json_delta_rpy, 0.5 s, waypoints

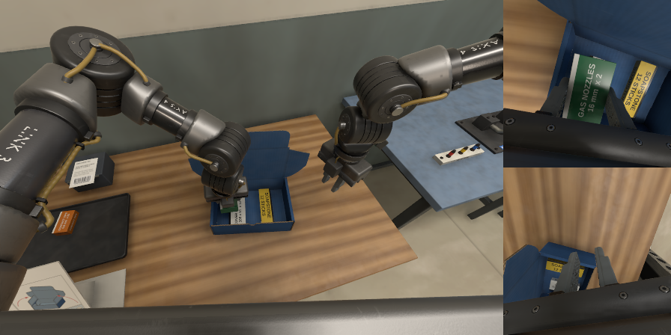R 429 -225 201, 0 0 -100, -85 -53 0, 24. L 440 60 111, 25 4 -97, 12 -99 -1, 51. Base. Head -2 53. Camera 124 -3 693, 59 -2 -80, -3 -100 0

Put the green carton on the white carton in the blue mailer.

{"right": {"position": {"x": 0.3, "y": 0.6, "z": 0.7}}, "left": {"position": {"x": 9.4, "y": -21.3, "z": -70.0}, "rotation": {"roll": -0.4, "pitch": -0.3, "yaw": -5.3}, "grip": 0.38}}
